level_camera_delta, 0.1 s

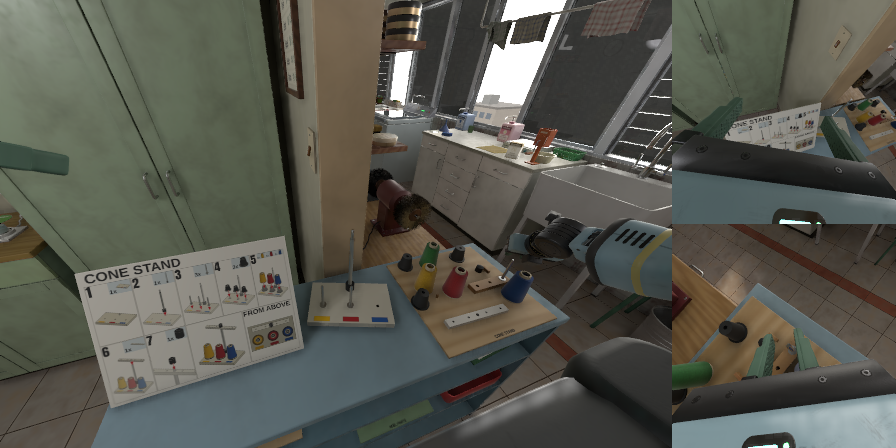R 558 467 521, 26 76 60, 92 0 -39, 28. L -341 71 224, 9 53 84, 99 5 -14, 110. Base. Head -17 34. Camera 602, 0 56 83, 100 0 0

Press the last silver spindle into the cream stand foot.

R500507500500500500500 L500500500 B500500500 E501500
